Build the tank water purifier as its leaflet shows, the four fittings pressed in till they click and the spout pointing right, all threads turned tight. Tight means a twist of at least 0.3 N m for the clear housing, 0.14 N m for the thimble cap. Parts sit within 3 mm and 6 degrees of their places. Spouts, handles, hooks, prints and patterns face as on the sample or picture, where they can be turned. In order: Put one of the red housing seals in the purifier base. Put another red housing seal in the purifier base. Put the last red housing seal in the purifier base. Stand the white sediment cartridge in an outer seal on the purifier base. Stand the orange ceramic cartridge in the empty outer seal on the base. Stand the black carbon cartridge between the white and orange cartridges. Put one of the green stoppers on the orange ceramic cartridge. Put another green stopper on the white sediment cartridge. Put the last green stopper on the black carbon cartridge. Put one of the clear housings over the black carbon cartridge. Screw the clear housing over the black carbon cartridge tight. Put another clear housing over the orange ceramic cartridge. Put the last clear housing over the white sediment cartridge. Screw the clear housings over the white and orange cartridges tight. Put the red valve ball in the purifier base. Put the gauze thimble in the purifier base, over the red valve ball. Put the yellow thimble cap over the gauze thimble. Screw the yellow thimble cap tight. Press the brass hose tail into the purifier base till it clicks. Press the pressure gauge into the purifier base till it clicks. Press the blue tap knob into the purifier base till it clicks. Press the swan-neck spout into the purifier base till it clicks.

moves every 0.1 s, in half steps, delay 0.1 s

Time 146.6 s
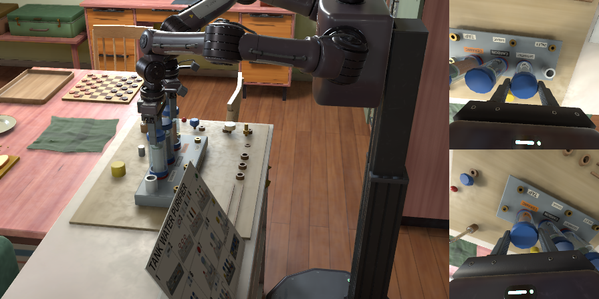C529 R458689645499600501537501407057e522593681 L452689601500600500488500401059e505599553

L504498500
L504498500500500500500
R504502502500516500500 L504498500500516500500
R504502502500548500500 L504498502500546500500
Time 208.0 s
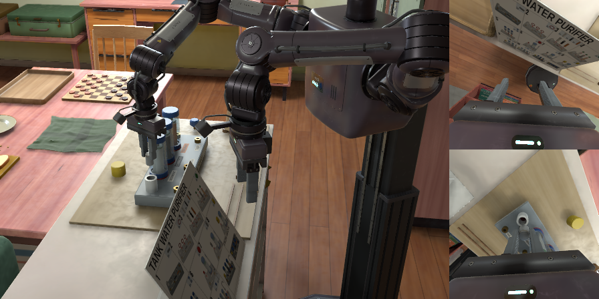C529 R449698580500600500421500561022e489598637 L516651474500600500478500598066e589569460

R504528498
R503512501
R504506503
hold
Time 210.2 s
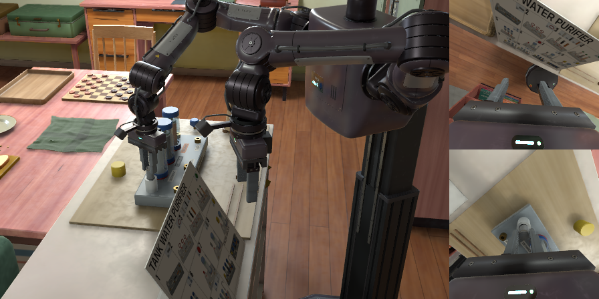C529 R449704580501600501421500561022e488602635 L516651474500600500478500598066e589569460

R503506501
R503508501
hold
R503500501
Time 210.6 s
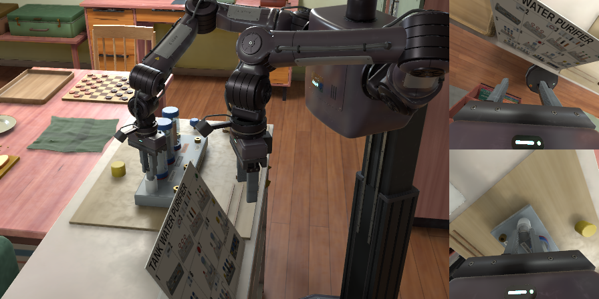C529 R449706580501600501421500561022e488603634 L516651474500600500478500598066e589570460

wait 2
R501506502
R501514502
R503518501
R503514501500500500513
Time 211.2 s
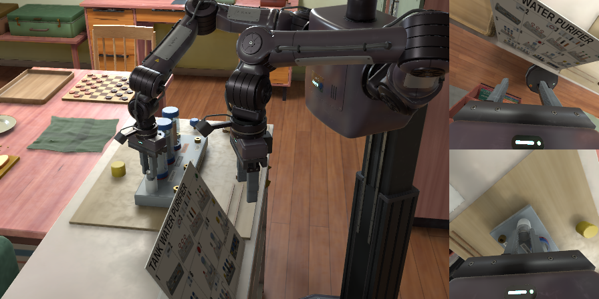C529 R449708580501600501421500561022e487605634 L516651474500600500478500598066e589570460

R503508501
hold
hold
hold
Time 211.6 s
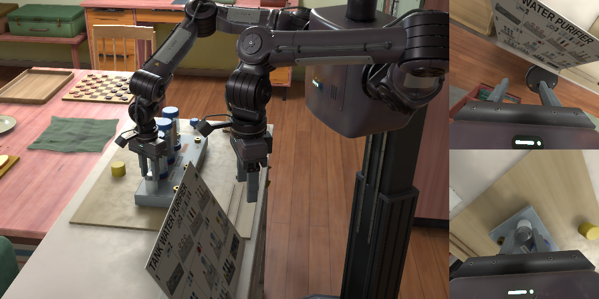C529 R449710580501600501421500561035e487605633 L516651474500600500478500598066e589570460

hold
hold
hold
R501476502
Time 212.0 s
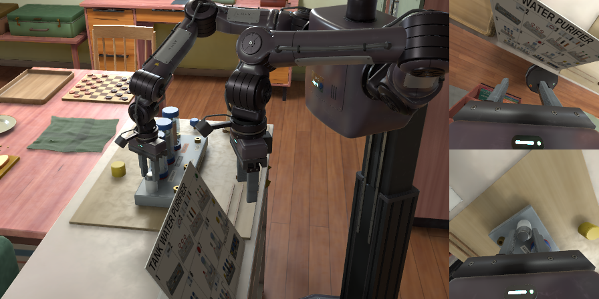C529 R449710580501600501421500561035e487605633 L516651474500600500478500598066e589570460

R500450504498494501500
R493426514498472501500
R485410525500448500500e511448510
R481410531500432500500e513444505
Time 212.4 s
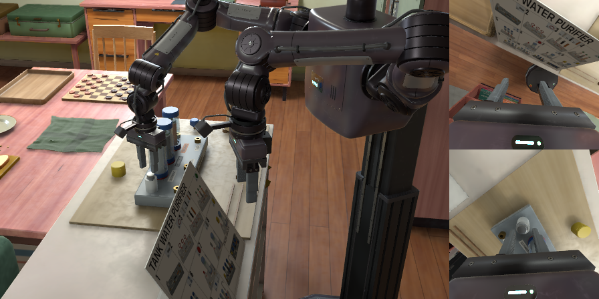C529 R447695583500600500410500543035e489597638 L516651474500600500478500598066e589570460

R476420534500422500526e514448502
R474442534500420500500e512460497
R474462534500420500500e505480497
R479480530500430500500e501496497
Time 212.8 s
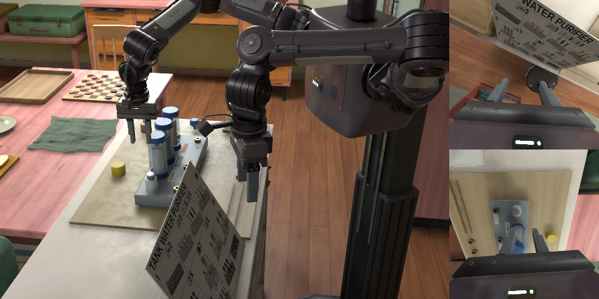C529 R441682589500600500400500491035e492588640 L516651474500600500478500598066e589570460

R482492526500440500500e499500494
R482500526501440502500e497506495
R482502526501438502500e496508495
R481512529500430500500e492520497
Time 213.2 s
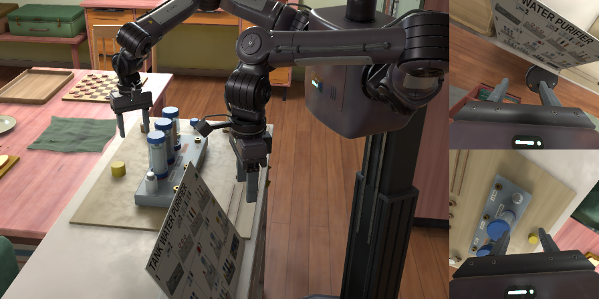C529 R436681595500600500416500445061e492588640 L516651474500600500478500598066e589570460

R476522534500422500500e491524495
R474534534500420500500e490530494
R474542534499418503500e487540495
R474546534499418503500e487546495
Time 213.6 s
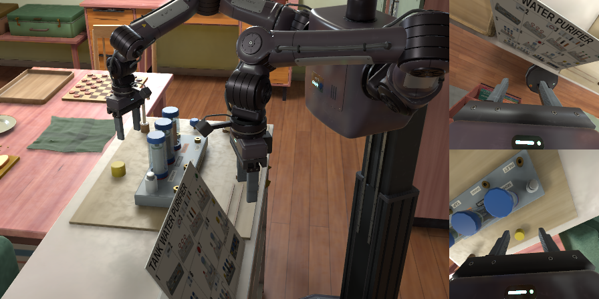C529 R431687602500600500461500408061e491595641 L516651474500600500478500598066e589570460

R475548536501418502500e488544488
R474548534501418502500e488546484
R475548532500418500500e488548479
R476548534500420500500e489544472
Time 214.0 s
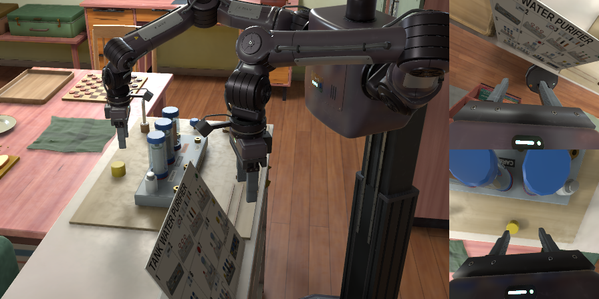C529 R424698610500600500523500403061e488604639 L516651474500600500478500598066e589569460

R476548534499420503500e491546471
R477544531499424503500e492550469 Le492500502
R481544529501432502500e494550463
R487538519501452502500e494544465
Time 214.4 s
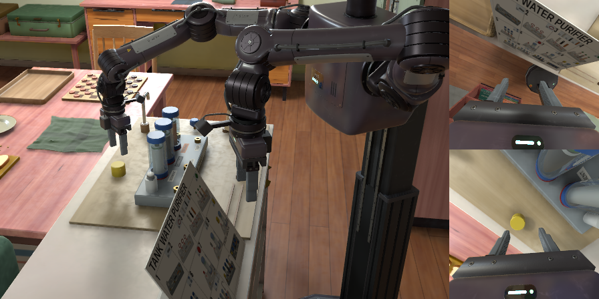C529 R418710617500600500573500432061e487614634 L516651474500600500478500597066e589570459

R494528510500472500500
R502518504500488500500
hold
hold
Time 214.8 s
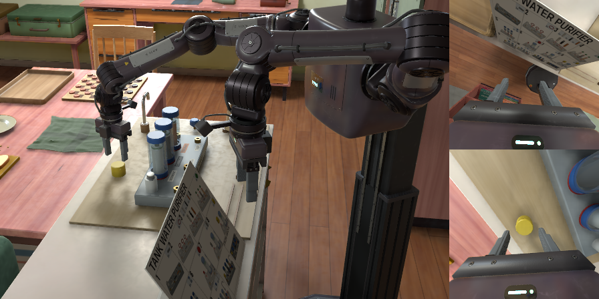C529 R416715619500600500584500446061e487618631 L516651474500600500478500598066e589570460

hold
R505498502
hold
hold
hold
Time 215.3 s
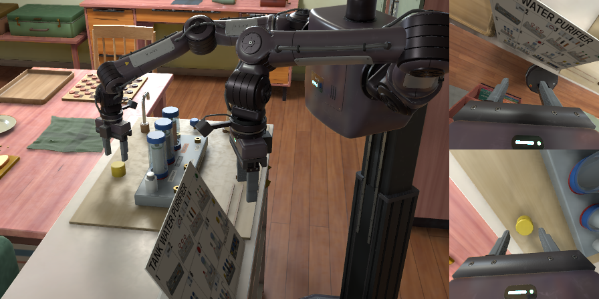C529 R416715619500600500584500446061e487618631 L516651474500600500478500598066e589570460

hold
hold
R509496500
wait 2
R506498499
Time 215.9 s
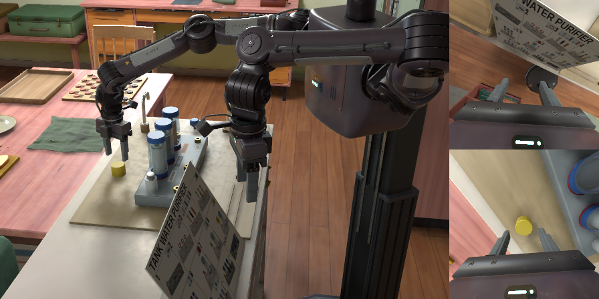C529 R417715619500600500584500446061e487617632 L516651474500600500478500598066e589570460

hold
R504500500
R504506500500498500500
R504516500500496500500
R505526502
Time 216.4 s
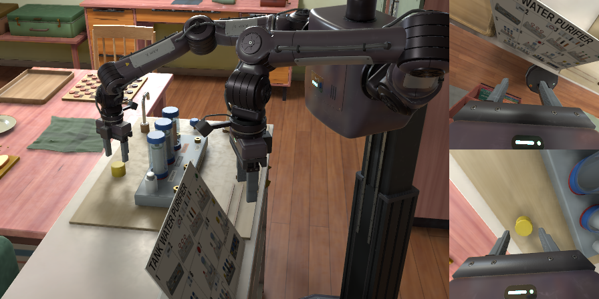C529 R417718619500600500585500448061e487619631 L516651474500600500478500598066e589570460

R505530502500498500500
R506526499
R506518499
R505508502
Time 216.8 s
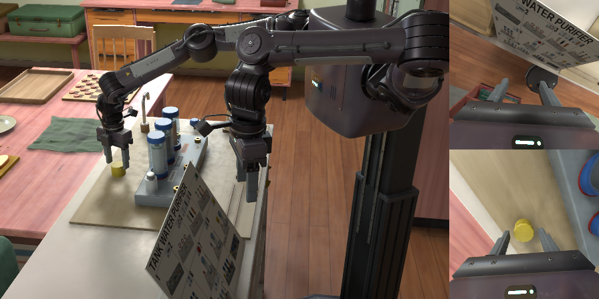C529 R417724619500600500586500448061e487623628 L516651474500600500478500598066e589570460

hold
hold
R507498501501500502497
hold
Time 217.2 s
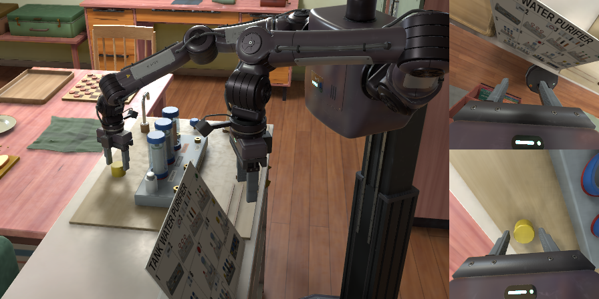C529 R417724619500600500586500448061e487624628 L516651474500600500478500598066e589570460

R506496499500500500500
hold
R507498501500500500497
R507498501
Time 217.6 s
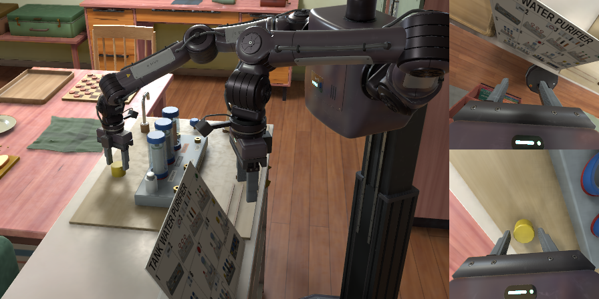C529 R417724619500600500586500448055e487624628 L516651474500600500478500598066e589570460

R505498502500500500497
hold
R506498499500500500497
hold
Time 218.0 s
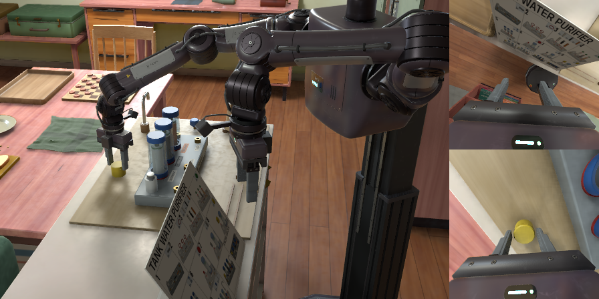C529 R416724619500600500586500448049e487624628 L516651474500600500478500598066e589570460

R507496501500500500497
hold
R507498501500500500497
R506498499
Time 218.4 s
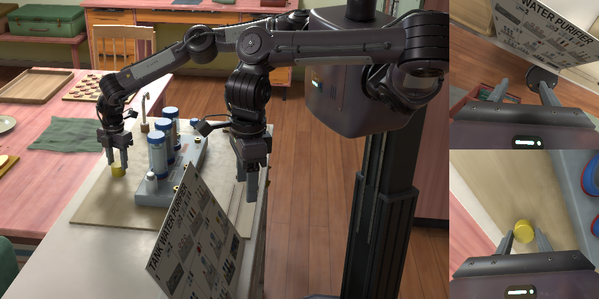C529 R417724619500600500586500448045e487624628 L516651474500600500478500598066e589570460

hold
hold
hold
R507478501
R510454498500498500500
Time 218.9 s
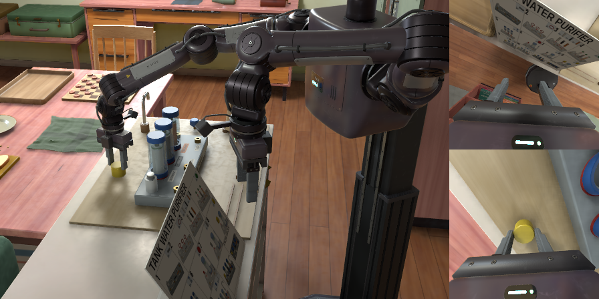C529 R417724619500600500586500448045e487622628 L516651474500600500478500598066e589570460

R521426483500494500500
R536406468500490500500
R546396456500488500500
R551396449500484500500
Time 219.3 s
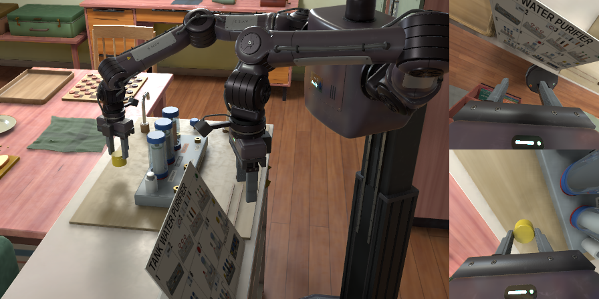C529 R421706614500600500588500453045e488607640 L516651474500600500478500598066e589570460

R551396445500482500500
R550398443499484498500
R552406442501484497500e510448493
R551418445502482499500e510444484
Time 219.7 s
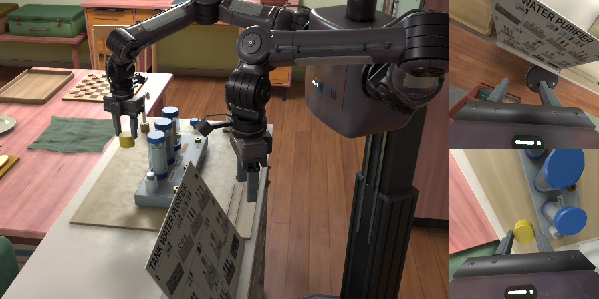C529 R432684601499600500594501465045e491595644 L516651474500600500478500598066e589570460

R546446452500484500500
R538478460499488498500
R535504461499488498500
R535522461500488500500
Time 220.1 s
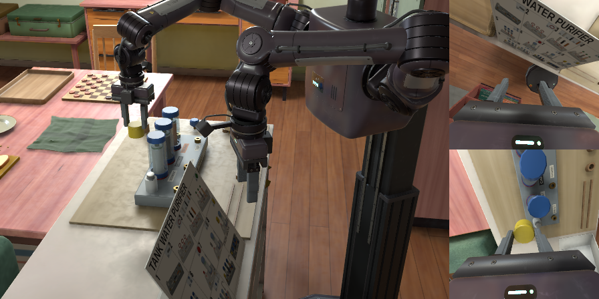C529 R441675591499600500597501476045e492590643 L516651474500600500478500598066e589570460

R537556460500488500500
R536586463499488498500
R528588471500490500500
R519572480500494500500
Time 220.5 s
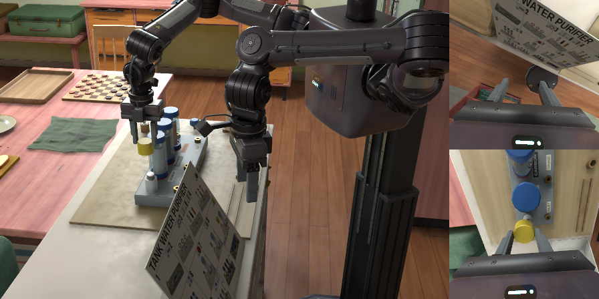C529 R448689582500600500599500485045e490597639 L516651474500600500478500598066e589570460

R511546490
R504524498
R503510501
R504506503
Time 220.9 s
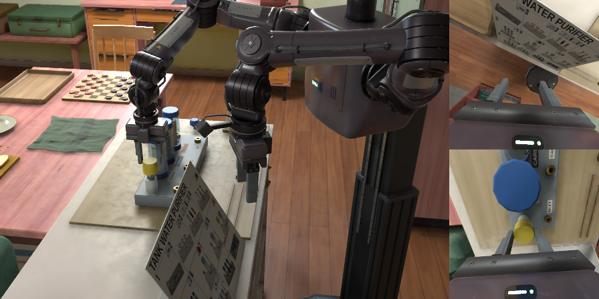C529 R450698580500600500599500487045e489600637 L516651474500600500478500598066e589570460

hold
hold
hold
hold
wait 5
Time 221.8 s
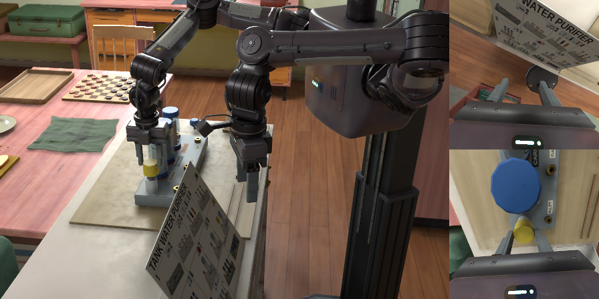C529 R450699580500600500599500487045e489600637 L516651474500600500478500598066e589570460

R498500501
hold
R501498502500498500500
R503498501
hold
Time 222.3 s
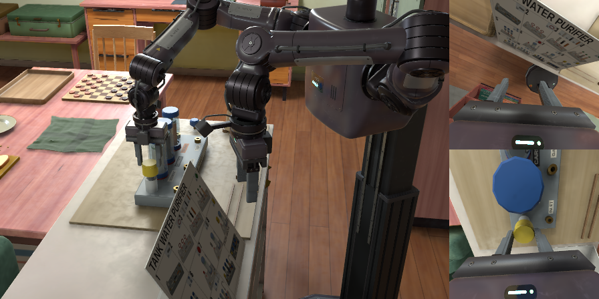C529 R449699580500600500599500487045e488600637 L516651474500600500478500598066e589570460

hold
R504504498
R503510496
R501514497
R503514501
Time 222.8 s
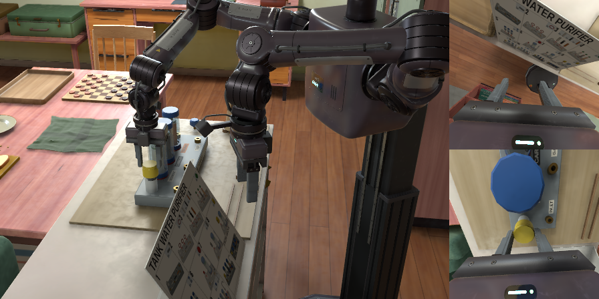C529 R449701580500600500599500487045e488602636 L516651474500600500478500598066e589570460

R502508504
R500502504
R502504504
R504506503
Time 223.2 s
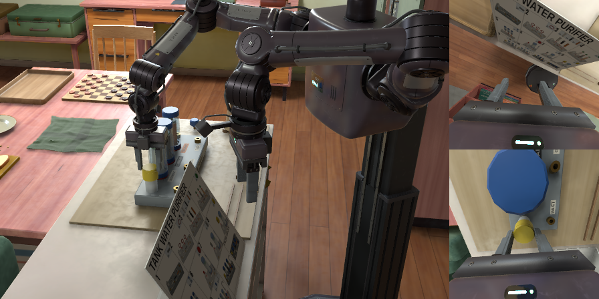C529 R449703580500600500599500487045e488603636 L516651474500600500478500598066e589570460

R503506501
R501504502500506500500
R501504502500532500500
R501504502500564500500
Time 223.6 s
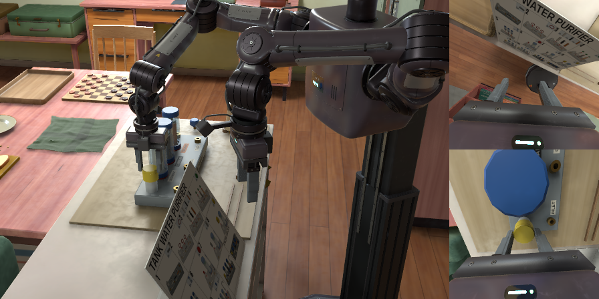C529 R449704580500600500598500482045e488604636 L516651474500600500478500598066e589570460

R501504502500588500500
R501504502500602500500
R502504504500608500500
R502504504500610500500
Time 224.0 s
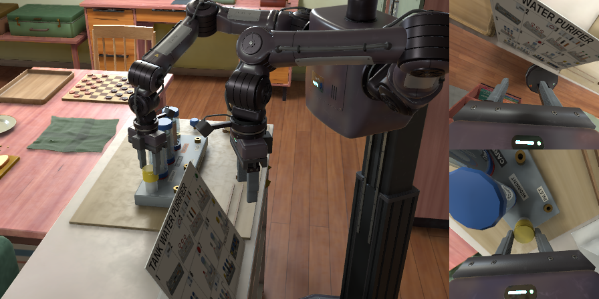C529 R449704580500600500565500424045e488608638 L516651474500600500478500598066e589570460

R502504504500610500500e499508498
R502504504500612500500e498500496
R503504505500610500500e499496494
R503504505500610500500
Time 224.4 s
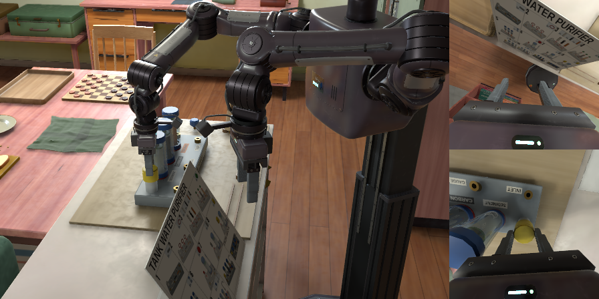C529 R449704580500600500487500401045e488609638 L516651474500600500478500598066e589570460

R503502505500610500500e499506498
R503502505498610501500e500500500
R503502505500610500500e498500496
R504502505500610500500e498504496
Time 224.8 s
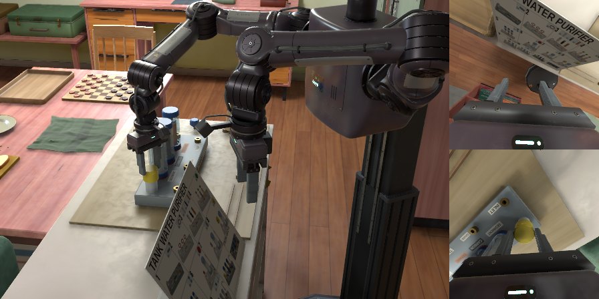C529 R449704580499600500418499443045e488609639 L516651474500600500478500597066e589569460

R504502505500610500500e498506501
R504502505499608498500e498502496
R504502505500608500500e498502496
R504502505500610500500e498498492
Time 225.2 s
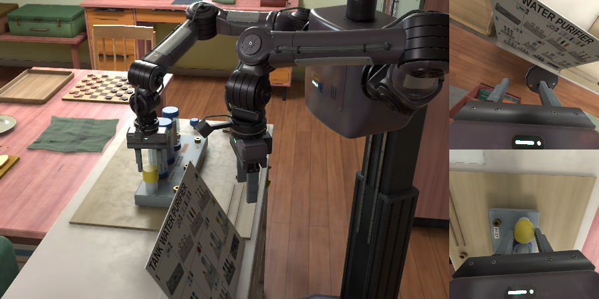C529 R449704580499600499402499522045e488609639 L516651474500600500478500598066e589570460

R506500504499610498500
R506500504499610498500e498502490 Le493498503
R505500502499610498500
R505500502499606498500
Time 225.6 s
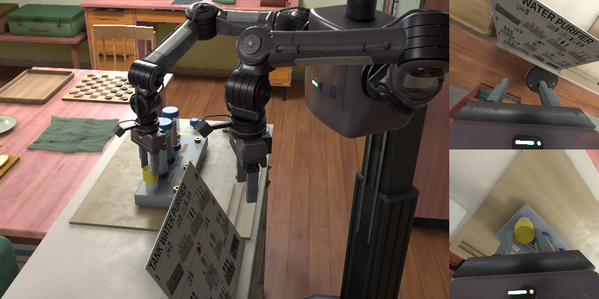C529 R449704580498600500451499587045e488610639 L516651474500600500478500598066e589569460

R505500502499596498500e497516495
R505500502499578498500
R505500502499544498500
R505500502499514498500
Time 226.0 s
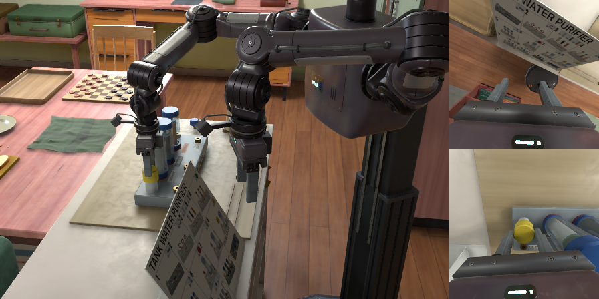C529 R449704580499600501513499599045e488612639 L516651474500600500478500598066e589569460

hold
hold
R505500502499500498510
hold
hold
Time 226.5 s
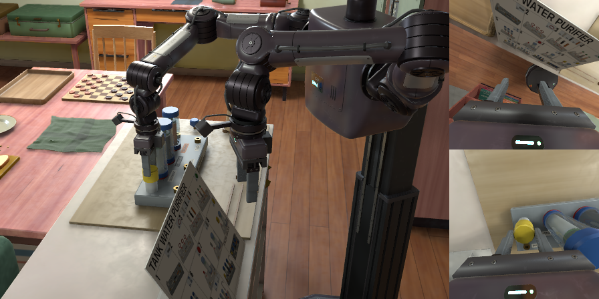C529 R449704580499600501517499599045e488612639 L516651474500600500478500598066e589569460

hold
R503498501498482501500
R502498499498452501500
R502498499500424500500
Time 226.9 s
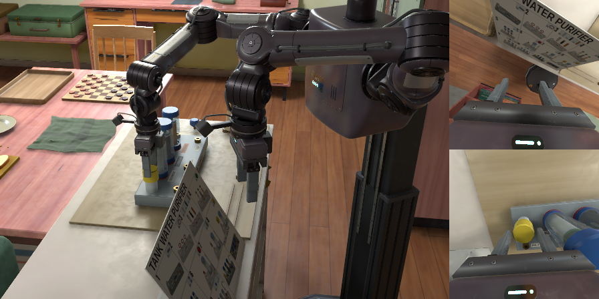C529 R449704580499600500506500600055e488612640 L516651474500600500478500598066e589569460

R503498501502404499500e497480484
R501498502500396500500
R501498502500392500500
R504498503500392500500e499480483
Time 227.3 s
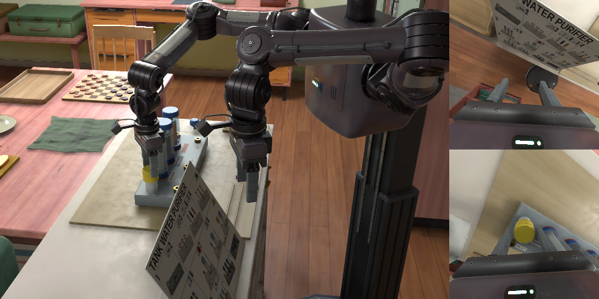C529 R449704580500600500437500578055e488608638 L516651474500600500478500598066e589569460

R503498501500394500500
R503498501501392502500
R503498501501392502500
R501498502500394500500e500476480
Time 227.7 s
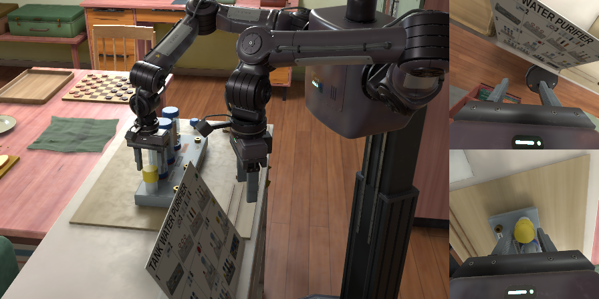C529 R449704580499600500400499506055e488603637 L516651474500600500478500598066e589570460

R501498502500394500500e499484485
R503498501500392500500
R504500503500392500500e498508496
R501498502500392500500
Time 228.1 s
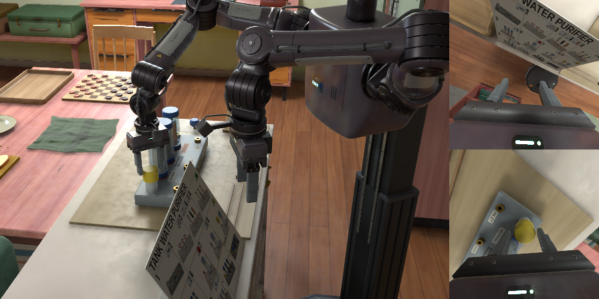C529 R449704580500600500428500431055e488601636 L516651474500600500478500598066e589569460

R501500502500394500500e498502492
R502498499500392500500e498506496
R503498501500392500500
R504498503500392500500e498504492
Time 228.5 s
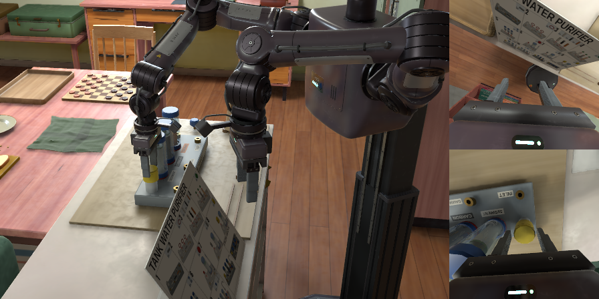C529 R449704580500600500502500400055e488601635 L516651474500600500478500598066e589569460

R503498501500392500500
R501498502500394500500e499504498
R501498502498394501500
R504500503500400500500e498508496
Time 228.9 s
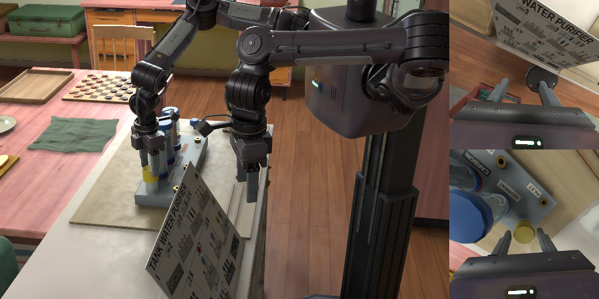C529 R449704580500600500575500433055e488600635 L516651474500600500478500598066e589569460

R503498501501412502500
R503498501500440500497
R503498501500474500496
hold
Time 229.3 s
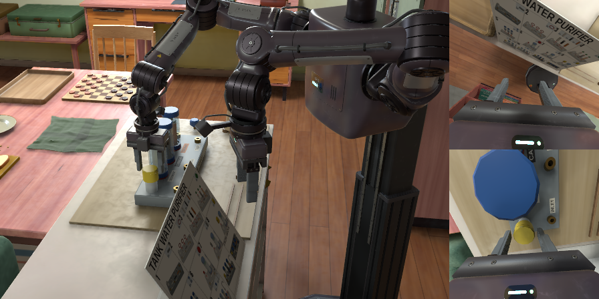C529 R449704580500600500599500483055e488600635 L516651474500600500478500598066e589570460

hold
R503498501500500500497
hold
R501498502500500500497
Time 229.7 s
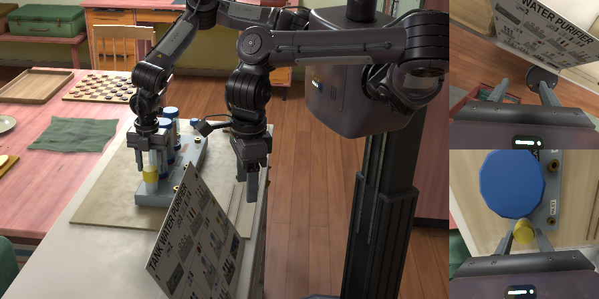C529 R449704580500600500599500484048e488600635 L516651474500600500478500598066e589570460

hold
R503498501500500500497
hold
R503498501500518500500
R503498501500548500500
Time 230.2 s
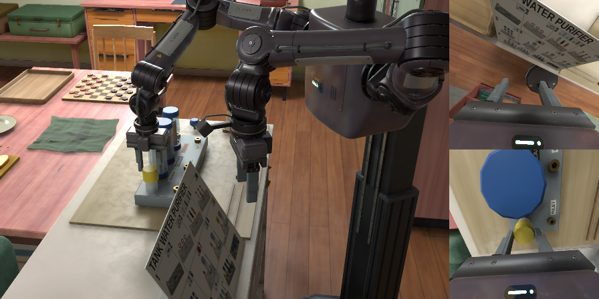C529 R449704580500600500598500482044e488601635 L516651474500600500478500598066e589570460

R503500501498578501500
R503500501498598501500
R503500501500606500500
R501500502500608500500
